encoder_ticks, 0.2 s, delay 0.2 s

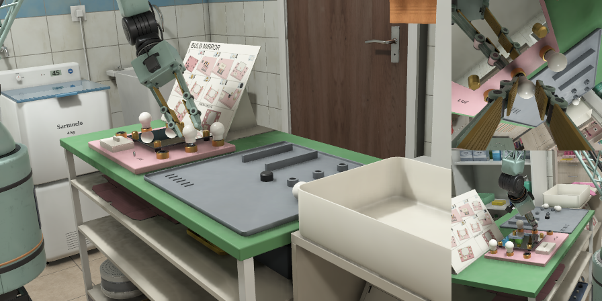R joints 4 27 141 -83 41 -150, 516 -250 86, 3 -65 -76, 70 -53 48, 36. Torso joints 51. Base. Camera -170 -1557 430, 50 82 -27, 84 -54 -7
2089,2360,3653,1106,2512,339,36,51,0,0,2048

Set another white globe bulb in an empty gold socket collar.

2089,2359,3653,1106,2512,338,50,51,0,0,2048
